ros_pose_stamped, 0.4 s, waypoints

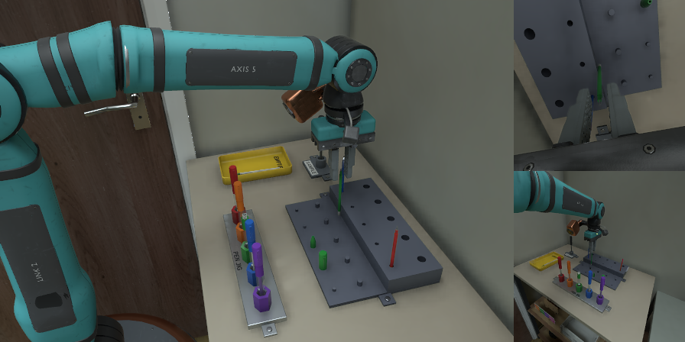R 635 74 121, 0 0 -100, -100 1 0, 18. Camera 363 -569 597, 13 82 -56, 97 -21 -8
pose: {position: {x: 0.6351, y: 0.0741, z: 0.1208}, orientation: {x: 0.705, y: -0.709, z: 0.000, w: 0.000}}
gripper: {position: 0.0183}

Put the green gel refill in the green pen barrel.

pose: {position: {x: 0.6346, y: 0.0744, z: 0.1196}, orientation: {x: 0.705, y: -0.709, z: 0.000, w: 0.000}}
gripper: {position: 0.0063}
